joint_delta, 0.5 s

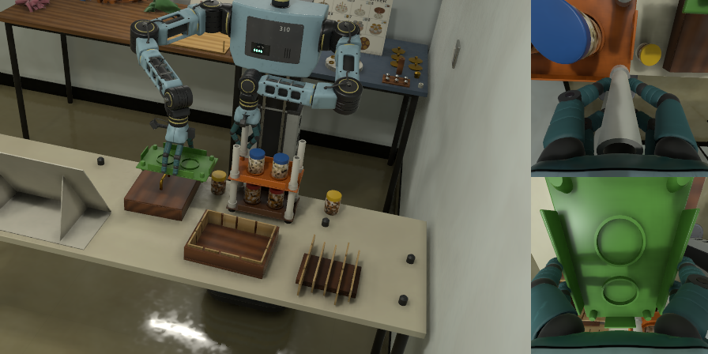R joints 85 41 -100 87 86 -76 -133, 522 -202 190, 1 0 -100, -100 0 -1, 112, tips 18 -77 124, 19 79 123, -19 79 123, -19 -78 123. L joints 71 16 -88 107 -108 92 2, 354 -22 201, 0 0 -100, 3 -100 0, 16, tips 18 17 131, 19 -16 131, -19 -6 128, -19 7 128. Torso joints 799. Base. Camera 2050 323 1247, -82 -13 -56, -21 97 9

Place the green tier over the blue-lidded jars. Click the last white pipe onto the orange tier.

R501500500501500499500500t500528509i500462511m501457511r501530510 L491499486499481488504485t500491497i500514495m500504498r500497499 B500500500
